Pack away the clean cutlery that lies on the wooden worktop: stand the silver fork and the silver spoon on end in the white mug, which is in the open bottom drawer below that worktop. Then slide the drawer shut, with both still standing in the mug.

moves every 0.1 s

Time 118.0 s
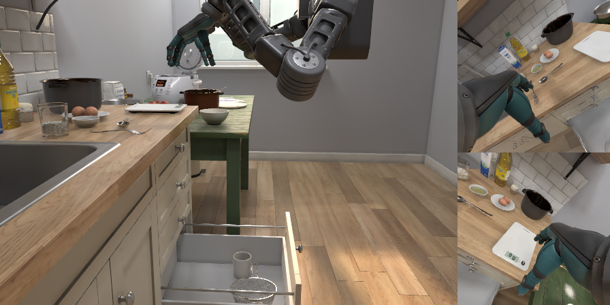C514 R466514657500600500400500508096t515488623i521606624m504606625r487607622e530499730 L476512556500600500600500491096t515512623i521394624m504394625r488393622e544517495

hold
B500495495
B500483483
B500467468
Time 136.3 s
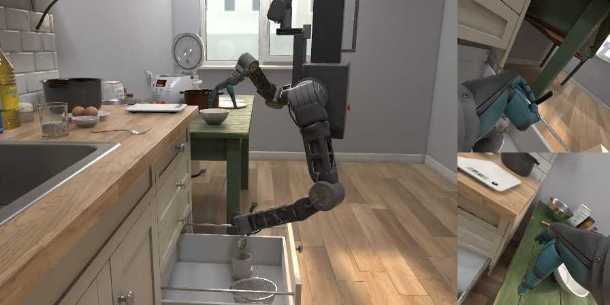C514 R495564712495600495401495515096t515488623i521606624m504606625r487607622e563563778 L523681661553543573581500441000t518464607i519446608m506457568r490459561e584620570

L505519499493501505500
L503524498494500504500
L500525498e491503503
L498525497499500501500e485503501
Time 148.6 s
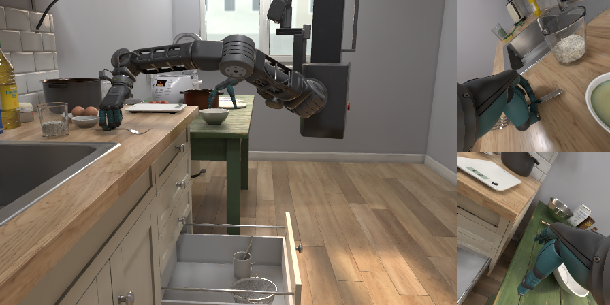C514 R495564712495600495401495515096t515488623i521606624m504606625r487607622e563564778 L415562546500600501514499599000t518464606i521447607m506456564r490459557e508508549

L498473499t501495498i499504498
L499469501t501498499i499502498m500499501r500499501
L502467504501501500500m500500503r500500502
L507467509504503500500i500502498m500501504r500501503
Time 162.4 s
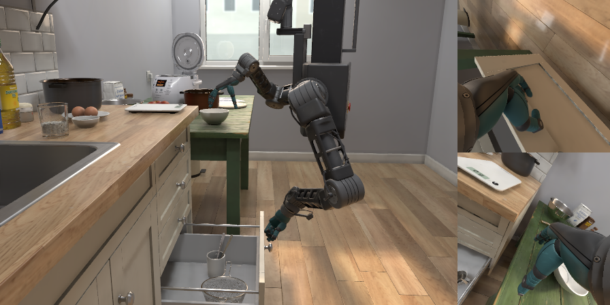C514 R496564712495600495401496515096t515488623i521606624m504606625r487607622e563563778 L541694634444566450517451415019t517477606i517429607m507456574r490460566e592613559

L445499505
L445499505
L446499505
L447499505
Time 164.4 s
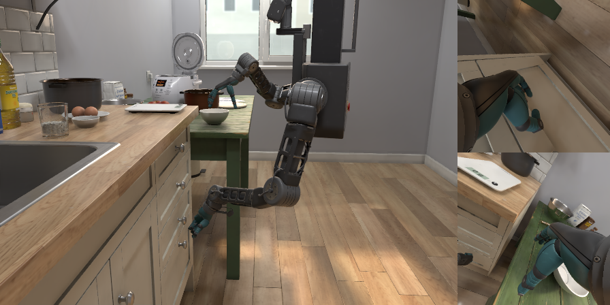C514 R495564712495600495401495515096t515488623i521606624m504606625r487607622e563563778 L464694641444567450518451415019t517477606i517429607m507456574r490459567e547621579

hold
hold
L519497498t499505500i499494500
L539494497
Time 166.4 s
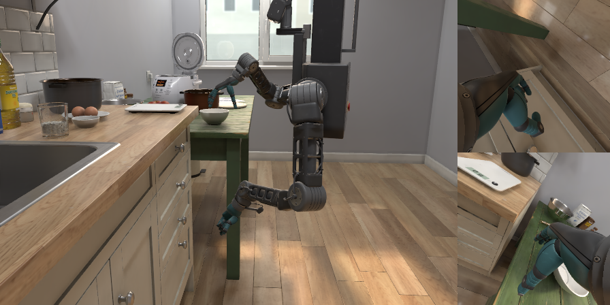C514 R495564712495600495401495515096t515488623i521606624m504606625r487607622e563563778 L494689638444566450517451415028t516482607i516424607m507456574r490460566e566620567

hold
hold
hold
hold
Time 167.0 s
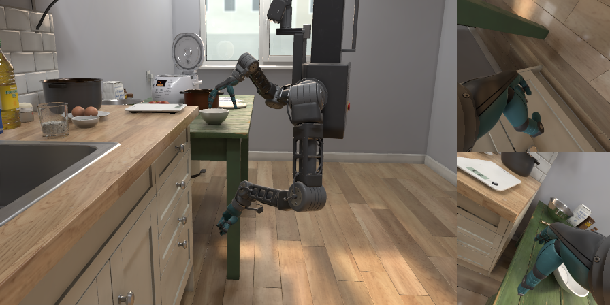C514 R495564712495600495401495515096t515488623i521606624m504606625r487607622e563563778 L494689638444566450517451415028t516482607i516424607m507456574r490460566e566620567

done
